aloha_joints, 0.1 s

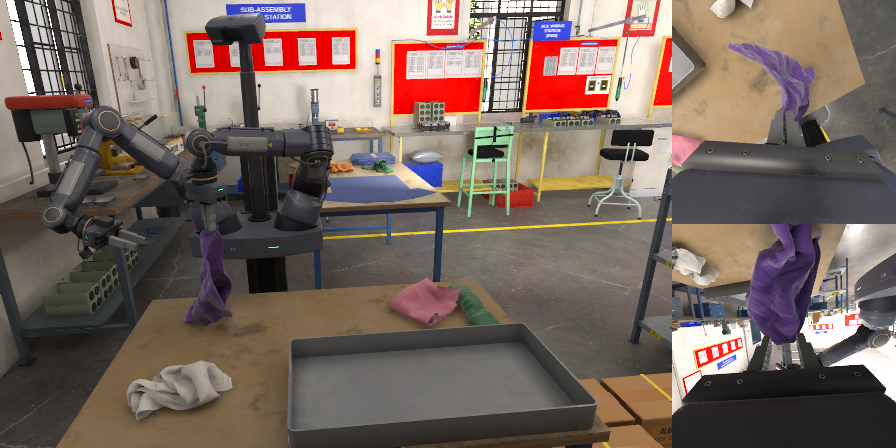R joints 44 32 2 95 42 86 40, 414 -298 249, 16 94 -31, -98 17 0, 35. L joints -9 62 64 73 -61 96 33, 456 -84 301, 0 0 -100, -62 -78 0, 2. Torso joints 578. Base. Camera 1581 164 665, -95 7 -32, 9 100 -3
[-0.160, 1.083, 1.117, 1.270, -1.067, 1.670, 0.578, 0.02, 0.767, 0.565, 0.034, 1.664, 0.738, 1.505, 0.690, 0.32, 0.578, 0.000, 0.000, 0.000]

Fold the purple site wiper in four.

[-0.192, 1.053, 1.141, 1.201, -1.046, 1.755, 0.397, 0.00, 0.767, 0.565, 0.034, 1.664, 0.738, 1.505, 0.690, 0.32, 0.579, 0.000, 0.000, 0.000]
